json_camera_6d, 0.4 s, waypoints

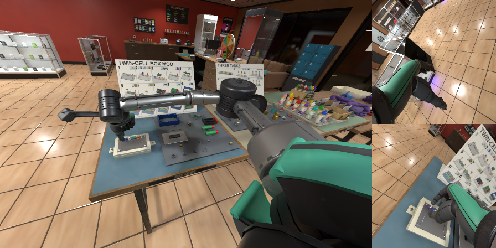R -252 47 491, -11 78 62, -33 -61 72, 6, tips 15 32 124, 16 61 125, 6 44 73, -9 40 65, -22 39 59. L -550 44 27, -9 80 59, 95 25 -20, 96, tips 15 12 123, 21 -106 124, 4 -106 125, -13 -107 122, -28 -104 102. Base. Head -40 30. Camera 399, 9 -81 -59
{"right": {"position": [-0.252, 0.047, 0.491], "rotation": [-0.937, 0.127, -0.326, -0.333, -0.613, 0.717], "gripper": 0.006, "thumb": [0.015, 0.032, 0.124], "index": [0.016, 0.061, 0.125], "middle": [0.006, 0.044, 0.073], "ring": [-0.009, 0.040, 0.065], "little": [-0.022, 0.039, 0.059]}, "left": {"position": [-0.550, 0.044, 0.027], "rotation": [0.306, -0.538, 0.785, 0.948, 0.251, -0.197], "gripper": 0.096, "thumb": [0.015, 0.012, 0.123], "index": [0.021, -0.106, 0.124], "middle": [0.004, -0.106, 0.125], "ring": [-0.013, -0.107, 0.122], "little": [-0.028, -0.104, 0.102]}, "base": [0.000, 0.000, 0.000], "head": [-0.704, 0.522]}

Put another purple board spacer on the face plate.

{"right": {"position": [-0.212, 0.016, 0.503], "rotation": [-0.795, 0.291, -0.532, -0.595, -0.542, 0.593], "gripper": 0.008, "thumb": [0.015, 0.032, 0.124], "index": [0.015, 0.063, 0.125], "middle": [0.006, 0.044, 0.074], "ring": [-0.009, 0.040, 0.066], "little": [-0.021, 0.039, 0.059]}, "left": {"position": [-0.550, 0.044, 0.027], "rotation": [0.306, -0.538, 0.785, 0.948, 0.251, -0.197], "gripper": 0.096, "thumb": [0.015, 0.012, 0.123], "index": [0.021, -0.106, 0.124], "middle": [0.004, -0.106, 0.125], "ring": [-0.013, -0.107, 0.122], "little": [-0.028, -0.104, 0.102]}, "base": [0.000, 0.000, 0.000], "head": [-0.703, 0.523]}
